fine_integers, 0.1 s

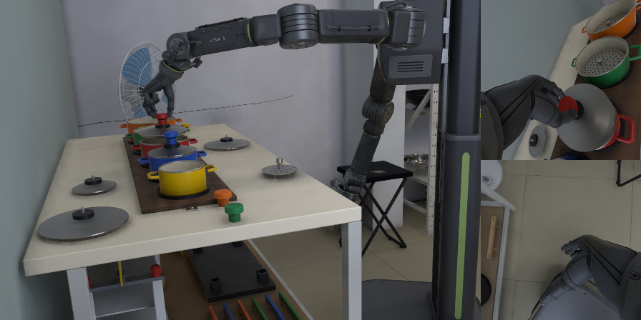R 276 -276 441, 27 72 -64, 10 -68 -73, 81, tips 13 -10 103, 18 89 104, 3 90 105, -11 90 102, -24 88 86. L 708 354 999, -1 1 -100, -98 18 1, 26, tips 24 -21 104, 20 -61 106, 4 -57 105, -9 -36 47, -18 -35 43. Base. Camera 172 1572 1177, 25 -94 -24, -97 -24 -6
27584,-27629,44117,-22847,263,-3627,8060,1254,-1038,10328,1775,8904,10425,331,8965,10527,-1055,8995,10216,-2367,8787,8575,70826,35440,99918,-20091,24125,168,2585,2411,-2084,10378,1950,-6145,10566,441,-5713,10470,-891,-3628,4691,-1829,-3484,4309,0,0,0

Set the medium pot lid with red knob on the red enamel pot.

27594,-27621,44117,-22857,263,-3618,8060,1252,-1034,10329,1776,8898,10428,329,8961,10528,-1056,8989,10218,-2367,8783,8577,70782,35424,98549,-20096,24122,163,1095,2141,-4514,9521,1841,-4730,10248,470,-4709,10067,-908,-3649,4649,-1779,-3439,4317,0,1,-1
